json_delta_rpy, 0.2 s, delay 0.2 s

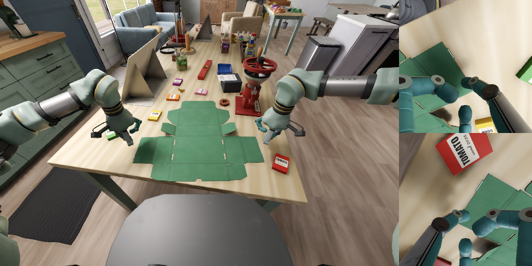R 495 -273 841, 0 1 -100, -1 100 1, 10, tips 0 0 147, 17 10 108, -16 10 108. L 491 280 841, 0 0 -100, -1 100 0, 10, tips 0 0 146, 17 -9 109, -16 -10 108. Base. Head 0 47. Camera 105 0 1296, 68 0 -73, 0 -100 0

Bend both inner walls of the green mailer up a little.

{"right": {"position": {"x": 0.3, "y": 0.2, "z": -1.2}}, "left": {"position": {"x": 0.5, "y": -0.1, "z": -1.2}}}
